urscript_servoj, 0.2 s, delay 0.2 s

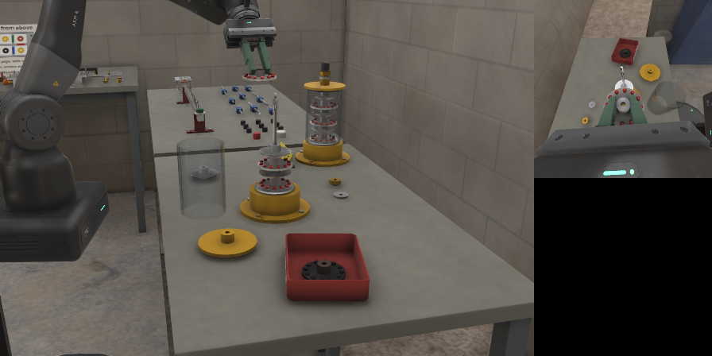R joints -36 30 85 -42 85 -60, 537 105 298, 22 -67 -71, -95 -31 0, 23. Torso joints 453. Base. Camera 527 -1110 475, 2 94 -34, 100 -2 0
servoj([-0.6323, 0.5165, 1.4779, -0.7364, 1.4760, -1.0559])
rq_move(203)
set_torso([0.453])
set_base([0.000, 0.000, 0.0000])

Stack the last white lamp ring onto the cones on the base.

servoj([-0.4579, 0.4874, 1.5173, -0.7980, 1.3601, -1.1630])
rq_move(226)
